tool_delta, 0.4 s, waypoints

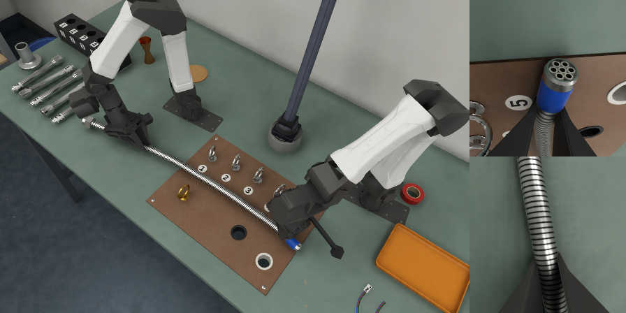R -243 855 627, 29 91 -29, -45 -13 -88, 19. L 147 858 356, -36 92 15, -74 -18 -65, 19. Camera 1695, 2 82 57, 100 -2 0

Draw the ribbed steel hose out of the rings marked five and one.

R501500501500501500514 L500501500500500500540
